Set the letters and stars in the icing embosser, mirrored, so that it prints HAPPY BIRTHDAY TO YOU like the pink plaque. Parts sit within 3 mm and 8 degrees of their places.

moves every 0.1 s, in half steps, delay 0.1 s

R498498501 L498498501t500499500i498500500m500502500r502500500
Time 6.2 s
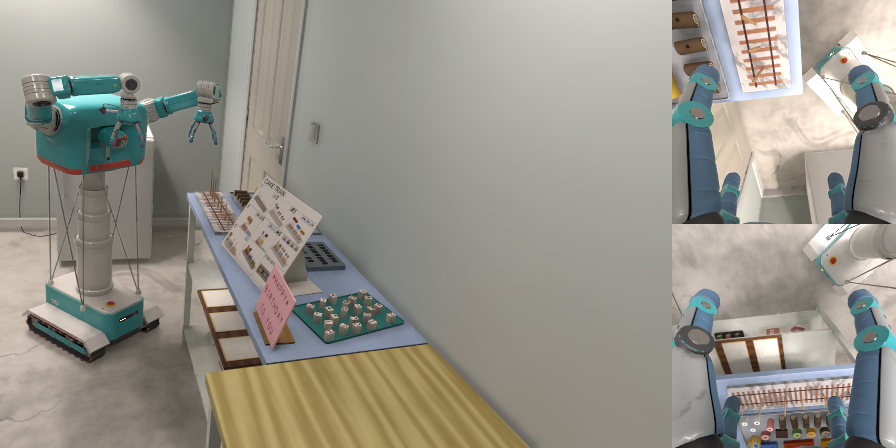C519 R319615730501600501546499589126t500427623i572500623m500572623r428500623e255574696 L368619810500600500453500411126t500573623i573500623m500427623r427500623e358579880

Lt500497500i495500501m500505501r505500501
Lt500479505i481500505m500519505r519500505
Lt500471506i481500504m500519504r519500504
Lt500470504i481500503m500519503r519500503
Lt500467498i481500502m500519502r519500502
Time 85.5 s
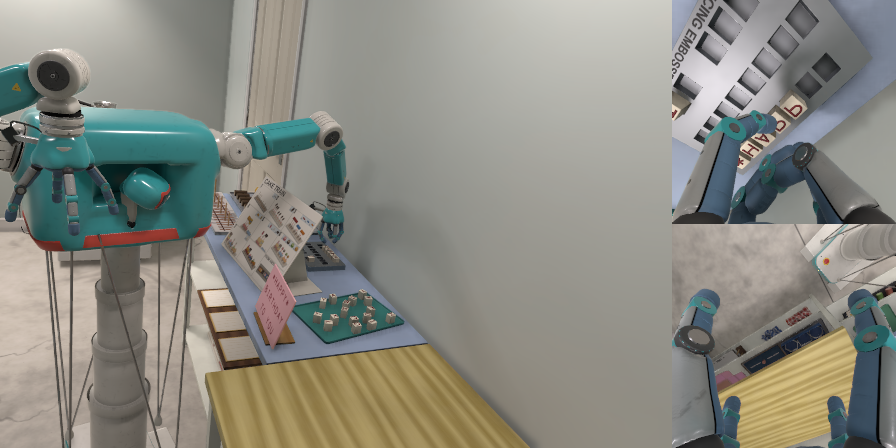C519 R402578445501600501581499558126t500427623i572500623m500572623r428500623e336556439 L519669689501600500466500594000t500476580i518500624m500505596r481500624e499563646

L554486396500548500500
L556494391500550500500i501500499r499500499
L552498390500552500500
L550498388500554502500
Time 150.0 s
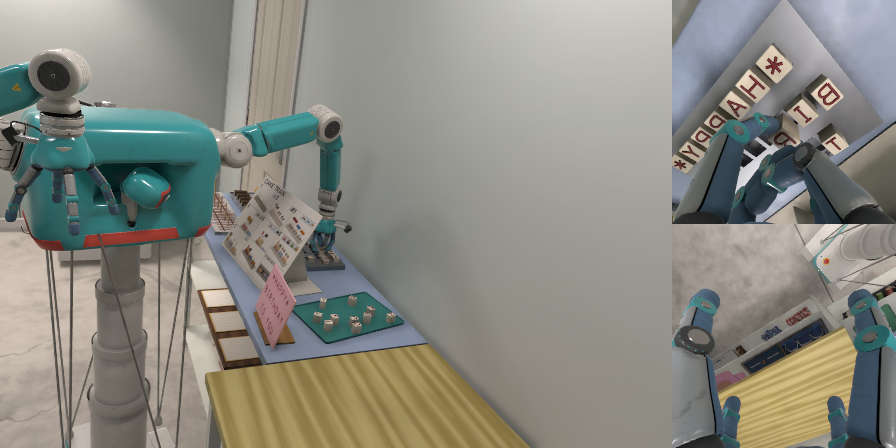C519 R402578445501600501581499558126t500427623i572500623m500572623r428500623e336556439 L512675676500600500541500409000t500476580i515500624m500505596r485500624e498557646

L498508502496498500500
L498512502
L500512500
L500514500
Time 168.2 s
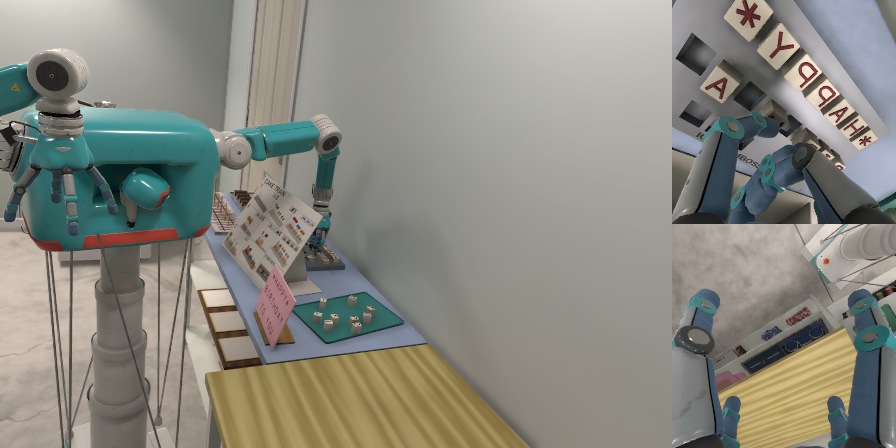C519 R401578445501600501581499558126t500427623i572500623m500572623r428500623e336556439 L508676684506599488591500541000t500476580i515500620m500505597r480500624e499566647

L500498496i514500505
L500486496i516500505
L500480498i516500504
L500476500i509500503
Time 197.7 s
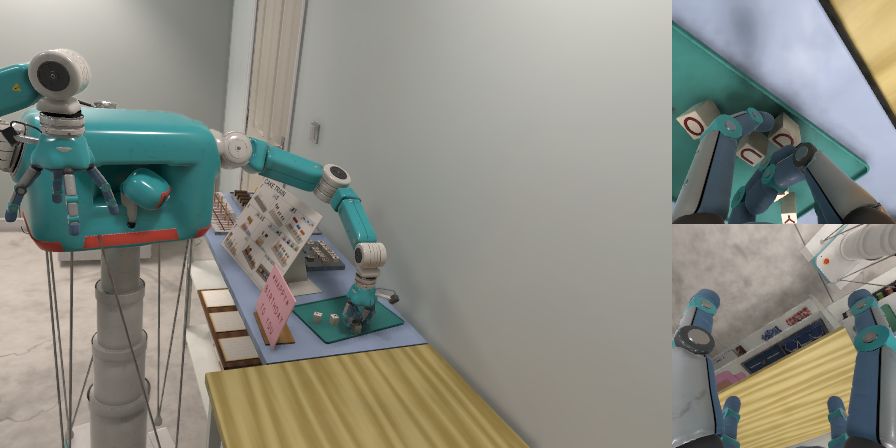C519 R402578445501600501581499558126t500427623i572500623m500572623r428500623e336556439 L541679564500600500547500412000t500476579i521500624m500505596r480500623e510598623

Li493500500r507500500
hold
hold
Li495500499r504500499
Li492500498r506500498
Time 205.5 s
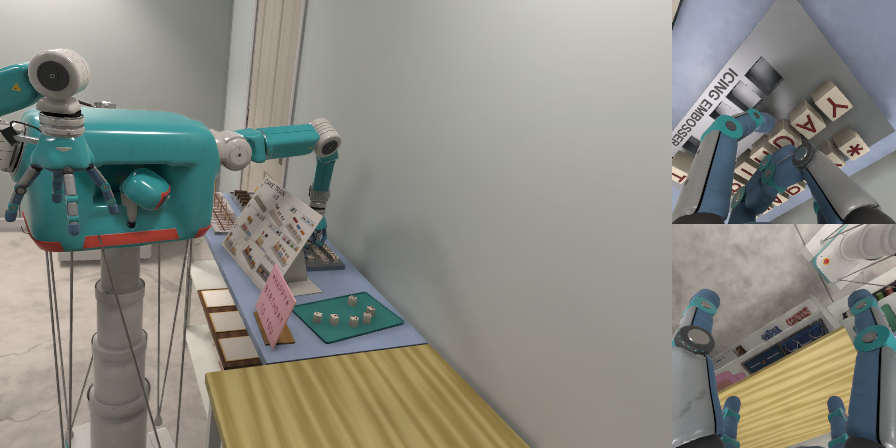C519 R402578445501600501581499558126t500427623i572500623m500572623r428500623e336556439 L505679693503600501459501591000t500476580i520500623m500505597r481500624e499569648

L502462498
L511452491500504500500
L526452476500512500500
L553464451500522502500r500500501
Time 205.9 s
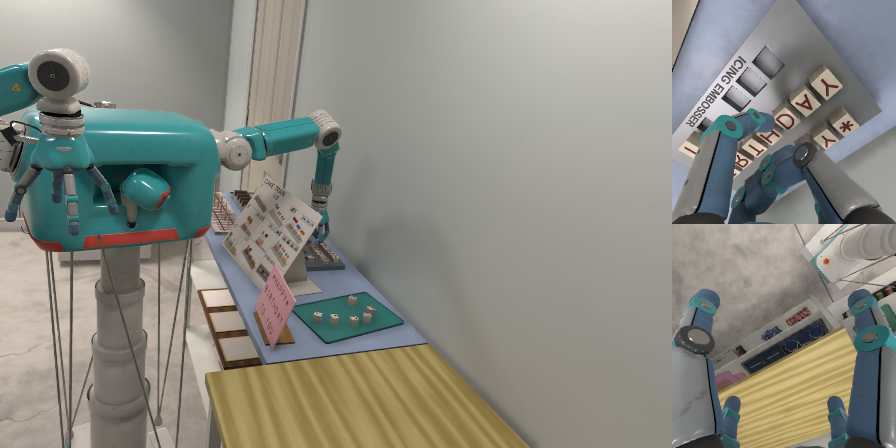C519 R401578445501600501581499558126t500427623i572500623m500572623r428500623e336556439 L506671691503600500461501592000t500476579i520500623m500505596r480500623e498562648

L575476431500530502500
L584488415500536500500
L585494407500540500500
L580498399500542502500
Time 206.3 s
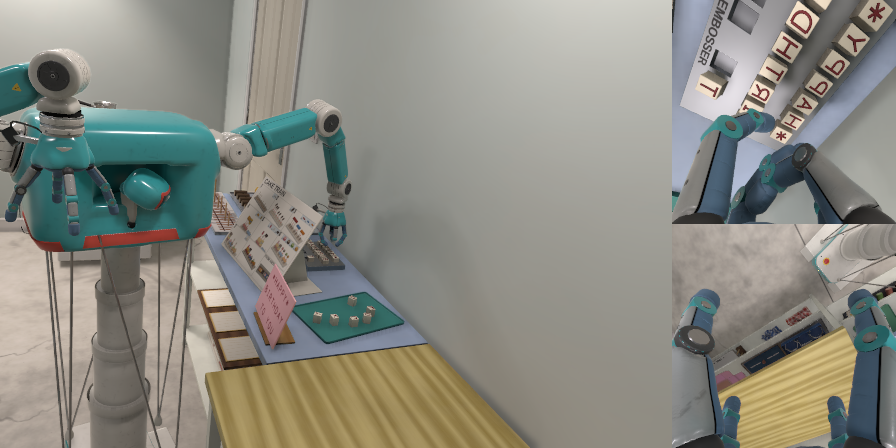C519 R402578445501600501581499558126t500427623i572500623m500572623r428500623e336556439 L523667674502600500484501599000t500476580i520500623m500505597r480500624e496553645

L572498394500542502500
L560498389500544500500
L547498384500544500500
L531498376500542500500
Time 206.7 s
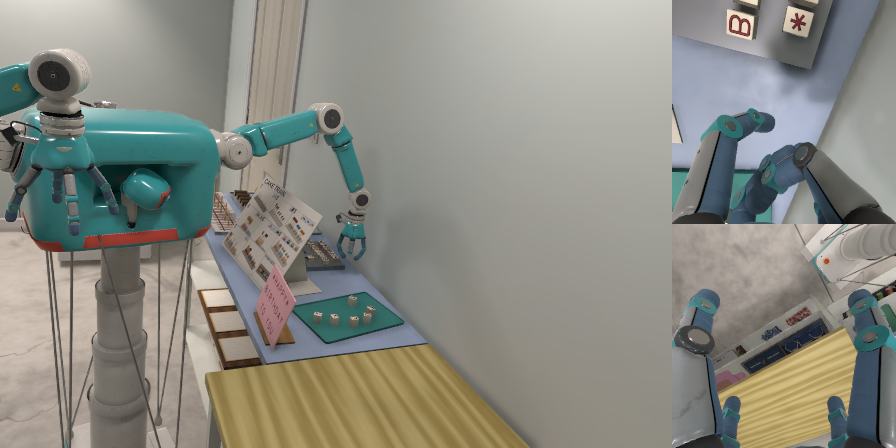C519 R402578445501600501581499558126t500427623i572500623m500572623r428500623e336556439 L538667650501600499517501598000t500476579i520500623m500505596r480500624e498553643

L520498373500542500500
L506500372500540502500
L497502375502538500500
L491504383502536500500
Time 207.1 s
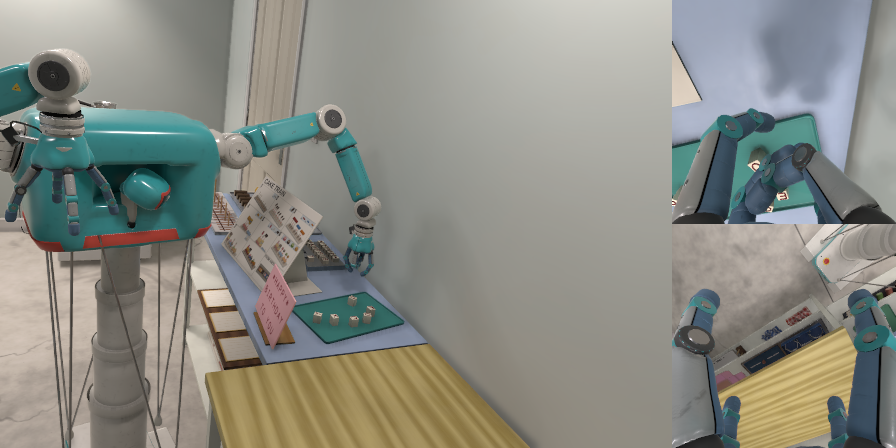C519 R402578445501600501581499558126t500427623i572500623m500572623r428500623e336556439 L541667622500600499547501588000t500476580i520500623m500505597r480500624e500556641

L489508397500530500500
L492512431500520500500
L495514465500512500500
L497520488
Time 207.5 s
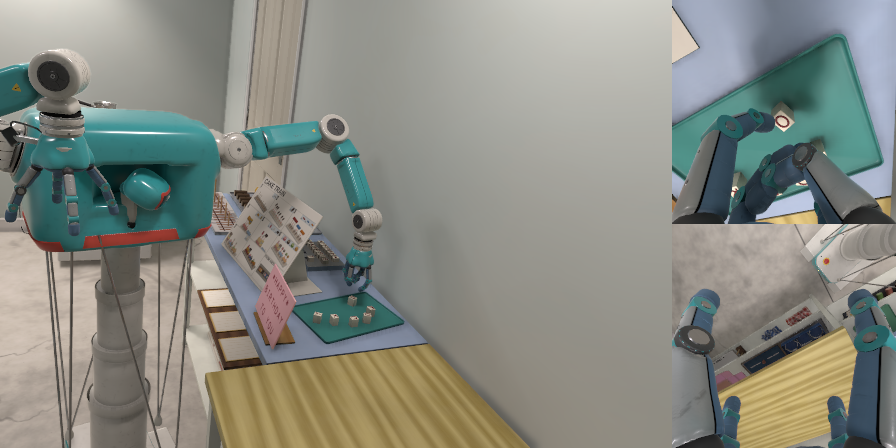C519 R402578445501600501581499558126t500427623i572500623m500572623r428500623e336556439 L539670603500600500563500578000t500476580i520500623m500505597r480500624e504563639

L498522498
L498514502
hold
hold
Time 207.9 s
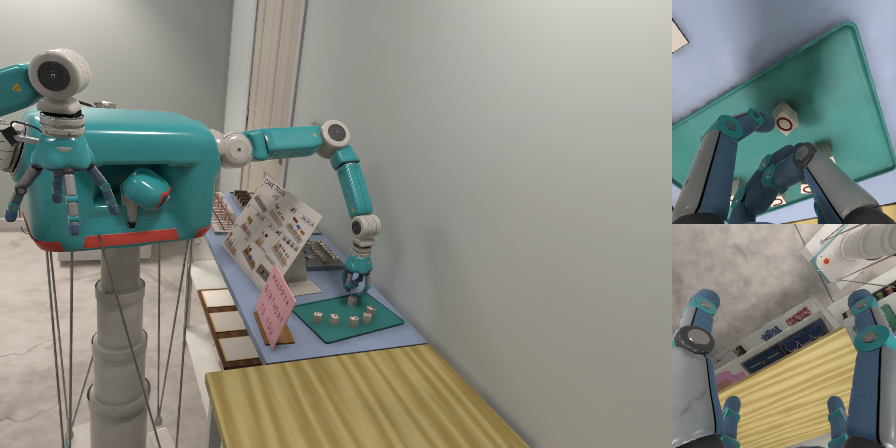C519 R402578445501600501581499558126t500427623i572500623m500572623r428500623e336556439 L539674602500600500564500577000t500476579i520500623m500505596r480500624e505567638

hold
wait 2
L500510504500496500500
L500522504500492500500
L500526502e509518489
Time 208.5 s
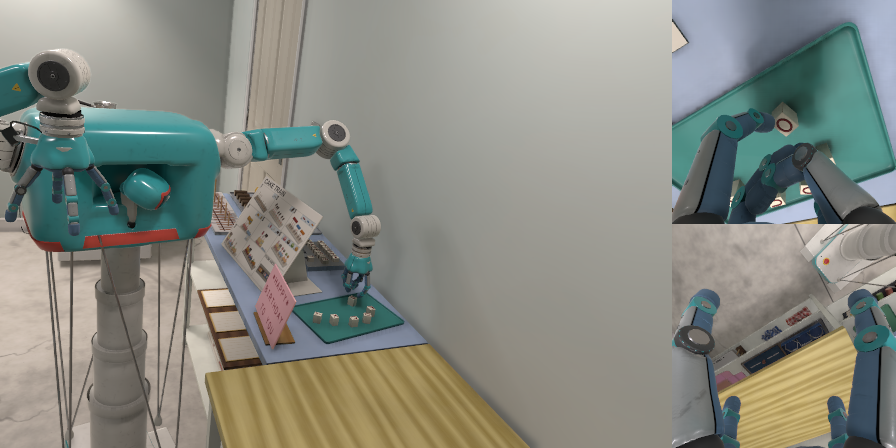C519 R402578445501600501581499558126t500427623i572500623m500572623r428500623e336556439 L539675602500600500563500578000t500476580i520500623m500505597r480500624e505568638

L500522502e507514491
L500510500
L498504502
hold
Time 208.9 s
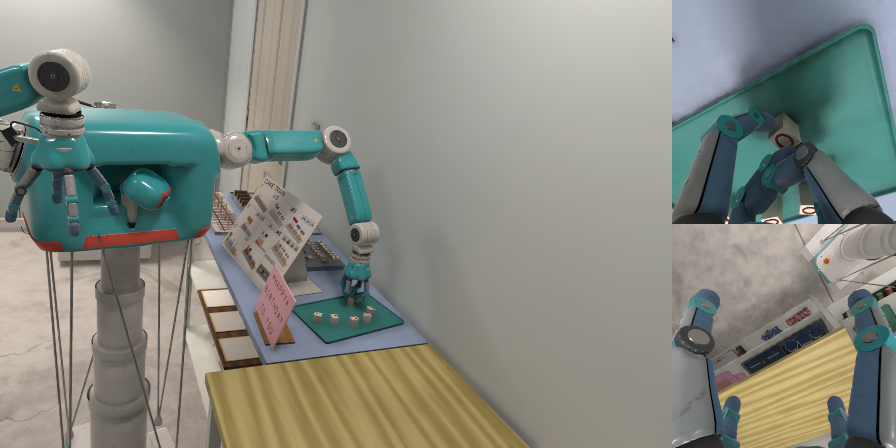C519 R402578445501600501581499558126t500427623i572500623m500572623r428500623e336556439 L539680602500600500561500579000t500476579i520500623m500505596r480500624e507571637

hold
Li494500500r507500500
hold
hold
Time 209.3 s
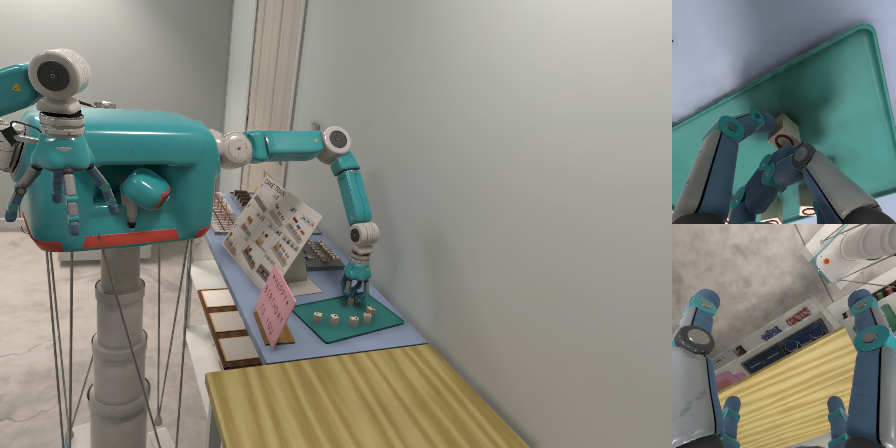C519 R402578445501600501581499558126t500427623i572500623m500572623r428500623e336556439 L539680602500600500561500579000t500476580i518500624m500505597r482500624e507571637

Li495500499r505500498
Li493500498r507500497
Li490500497r510500496
Li488500496r511500495
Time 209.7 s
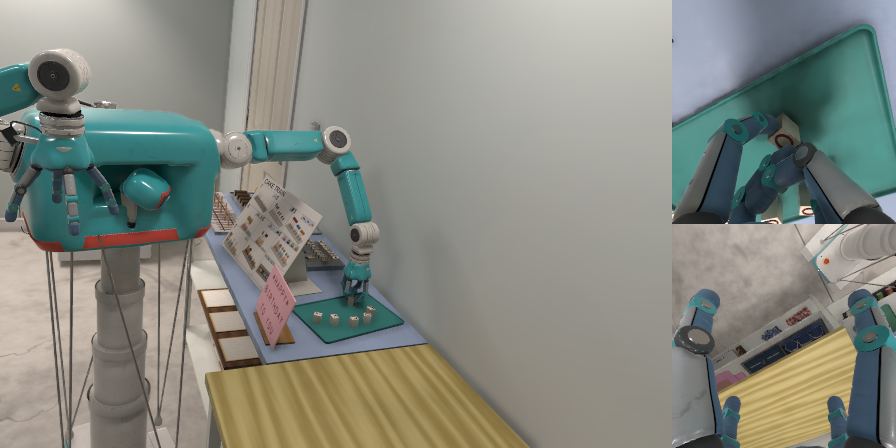C519 R402578445501600501581499558126t500427623i572500623m500572623r428500623e336556440 L539680603500600500561500579000t500476579i516500624m500505596r484500624e507571637

Li486500494r513500494
Li485500493r515500493
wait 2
L500478500
L500458500
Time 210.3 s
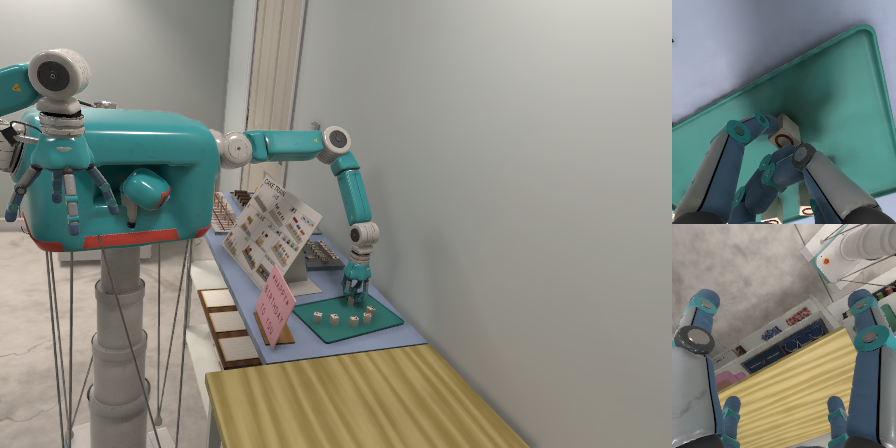C519 R402578445501600501581499558126t500427623i572500623m500572623r428500623e336556440 L539679603500600500561500579000t500476580i515500625m500505597r485500624e507571637

L500448502
L501450508500498500500
L505462531500490500500
L509476557500480500500
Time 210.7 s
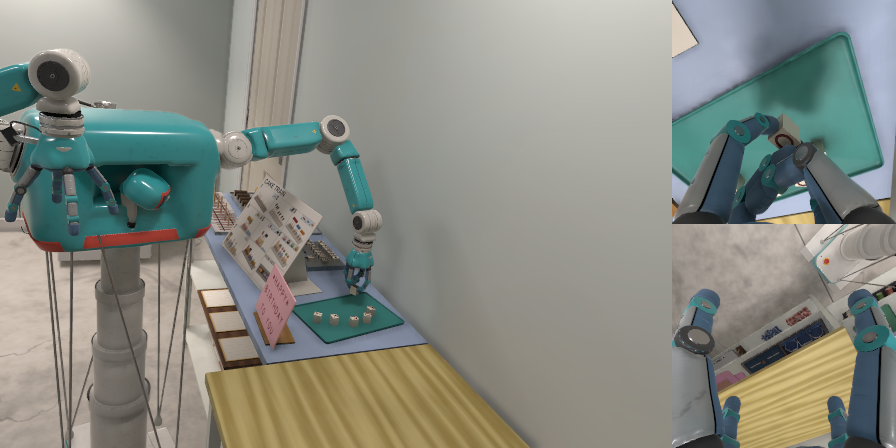C519 R402578445501600501581499558126t500427623i572500623m500572623r428500623e336556440 L540669604500600500560500580000t500476579i515500625m500505596r485500624e504564638

L512488589500470500500
L513494616500462500500
L508496627500456500500
L498498628500454500500
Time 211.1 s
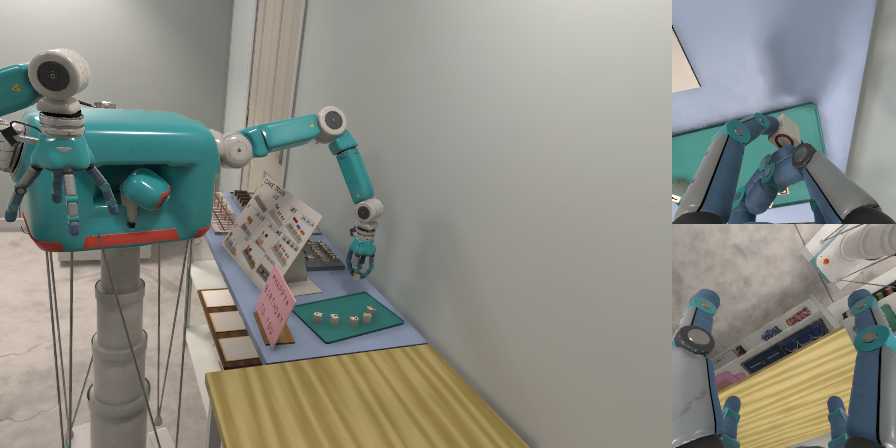C519 R402578445501600501581499558126t500427623i572500623m500572623r428500623e336556440 L542667625500600500538500592000t500476580i515500625m500505597r485500624e501557641

L480498627500452500500
L461498621500450500500
L438496607500452500500
L415498591500454502500
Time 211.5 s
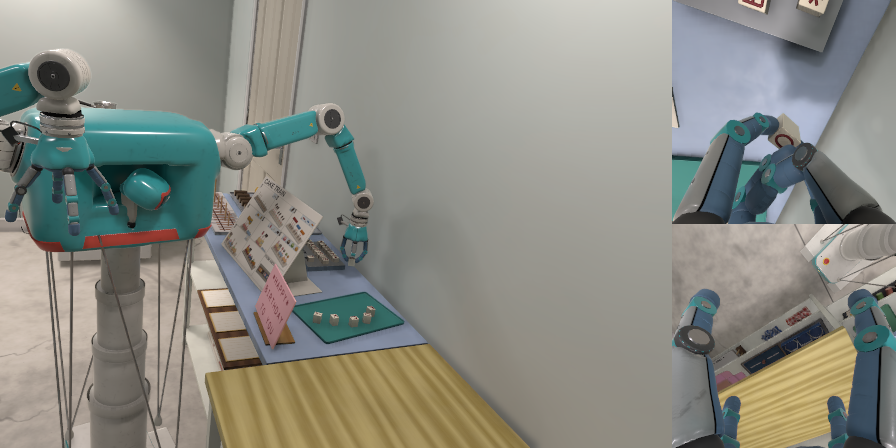C519 R402578445501600501581499558126t500427623i572500623m500572623r428500623e336556439 L536667652500600500502500600000t500476580i515500625m500505597r485500624e498554643

L399500573500456502500
L388502560500460500500
L391506546500466500500
L402510535500472502500
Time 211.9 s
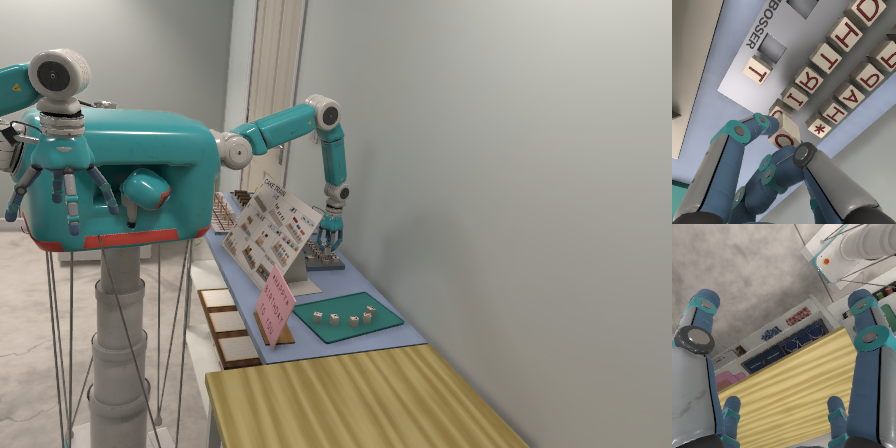C519 R402578445501600501581499558126t500427623i572500623m500572623r428500623e336556439 L514668667499600500471500596000t500476579i515500625m500505596r485500624e495549644

L434514524500482502500
L465520513500492500500
L486526505
L496526502
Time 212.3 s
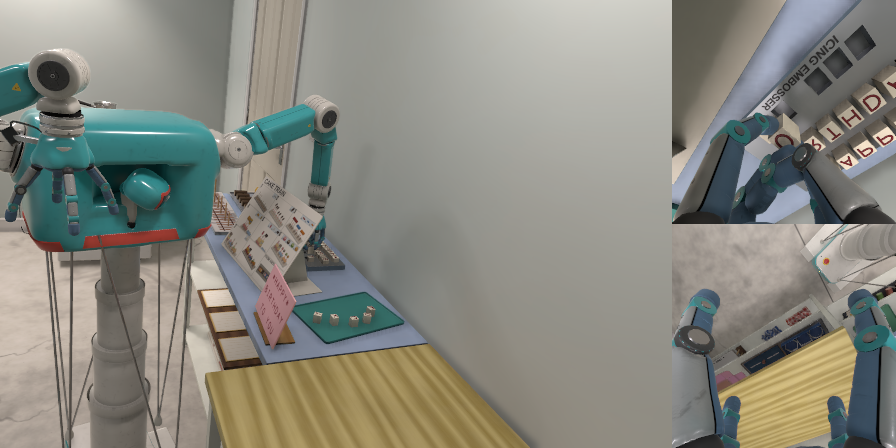C519 R402578445501600501581499558126t500427623i572500623m500572623r428500623e336556439 L501672671499600500460500592000t500476580i515500625m500505597r485500624e494550646

L498516500
L500504500
L500498500500498500500
hold
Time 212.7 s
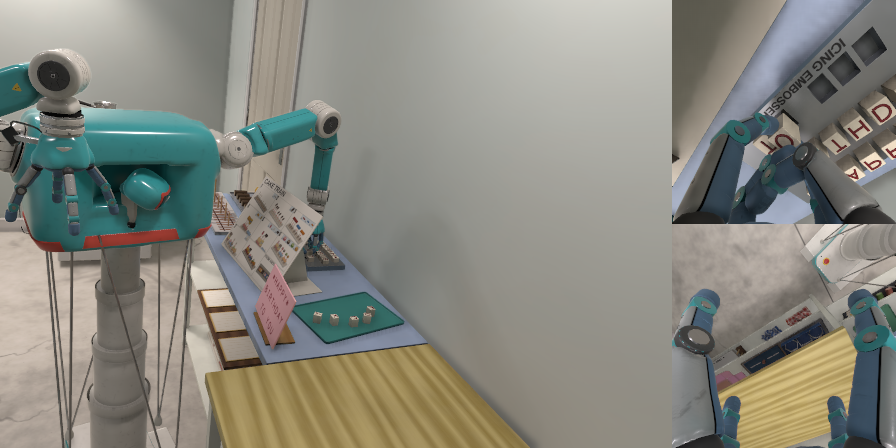C519 R402578445501600501581499558126t500427623i572500623m500572623r428500623e336556440 L501675671499600500460500592000t500476579i515500625m500505596r485500624e496554646

L500498500500500500500
hold
L500500500498500500500
L498504502498500502500
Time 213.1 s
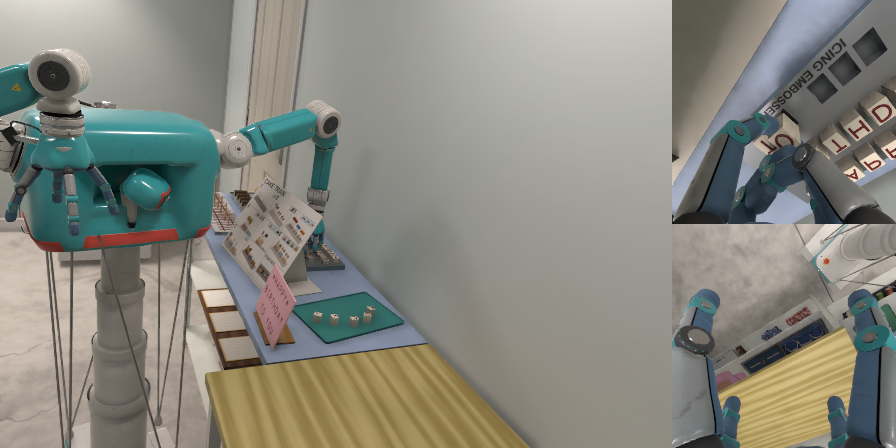C519 R402578445501600501581499558126t500427623i572500623m500572623r428500623e336556439 L501675671499600500459500591000t500476580i515500625m500505597r485500624e496554646

L498510502
L500512500
L500514500
L500516500
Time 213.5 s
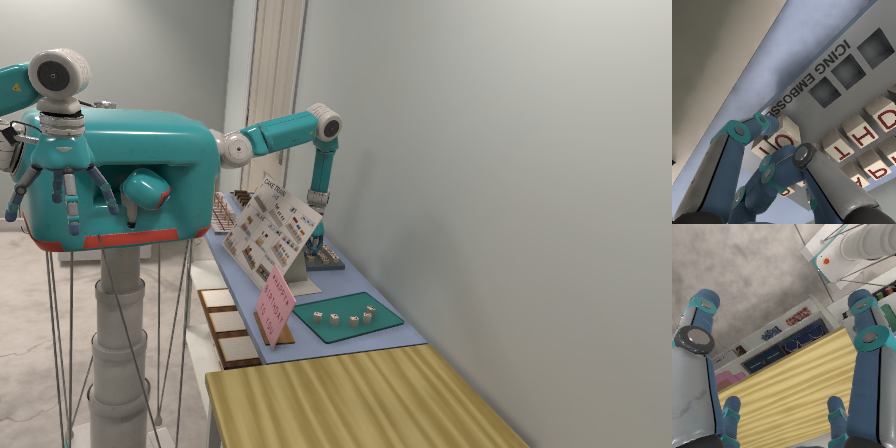C519 R402578445501600501581499558126t500427623i572500623m500572623r428500623e336556439 L501677672498600499459500591000t500476580i515500624m500505597r485500624e497557646

L500514500
L500510500498500500500i497500498r504500499
L500504500i496500497r505500498
L500500500r506500497
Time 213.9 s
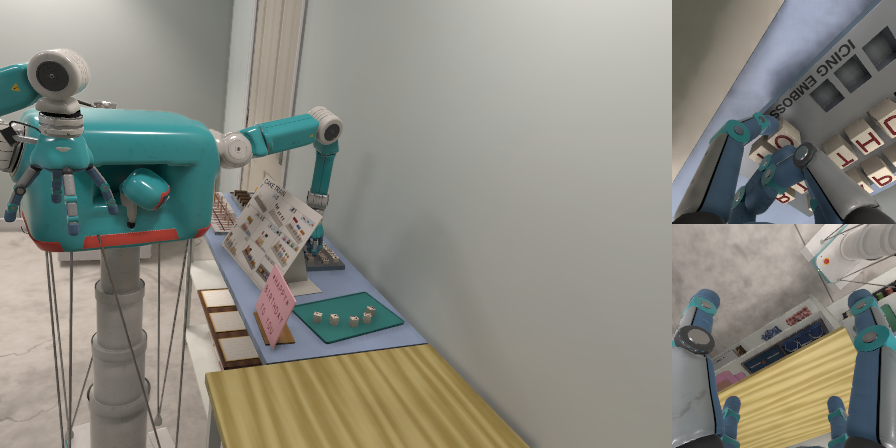C519 R401578445501600501581499558126t500427623i572500623m500572623r428500623e336556439 L501679672499600499459501591000t500476579i516500624m500505596r485500624e498559646

L498498500i493500495r508500496
Li490500495r509500495
Li488500494r511500495
hold
Li504500500r496500500
Li507500500r493500500
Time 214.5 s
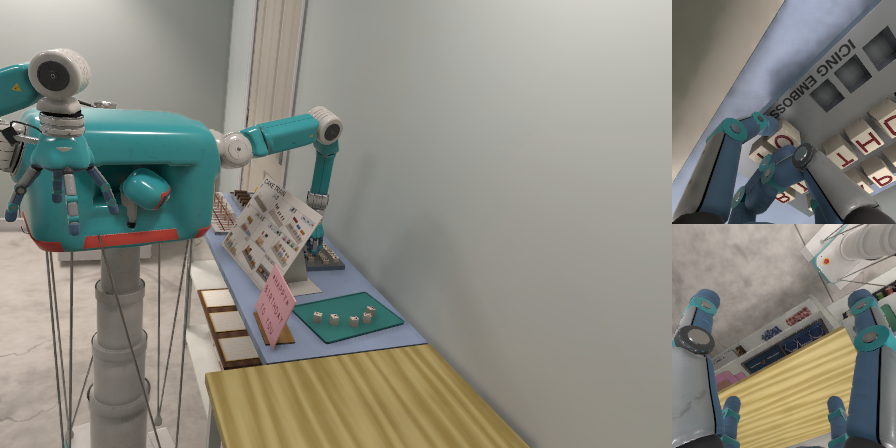C519 R402578445501600501581499558126t500427623i572500623m500572623r428500623e336556439 L501679672499600499459501591000t500476580i516500623m500505597r485500624e498559646

L500498500i508500499r492500499
Li505500500r491500499
Li500500501r491500501
Li497500501r491500504
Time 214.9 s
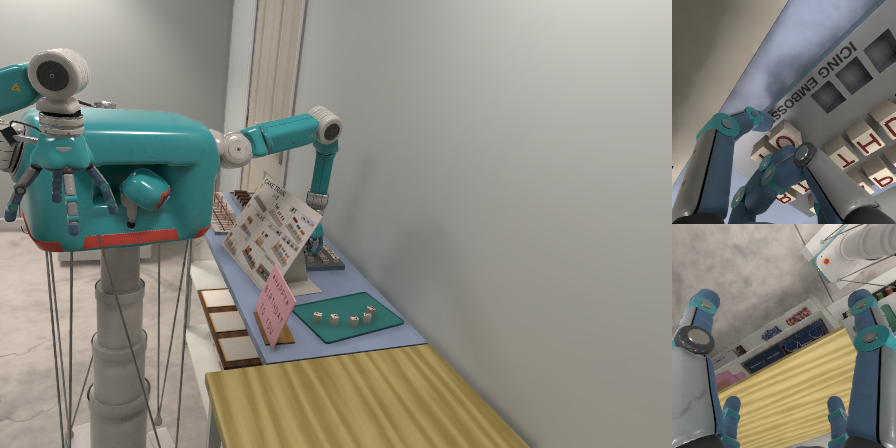C519 R401578445501600501581499558126t500427623i572500623m500572623r428500623e336556440 L501679671498600498459501591000t500476579i522500622m500505596r482500622e498559646

Lr495500503
Lr499500503
Lr501500502
Lr502500502
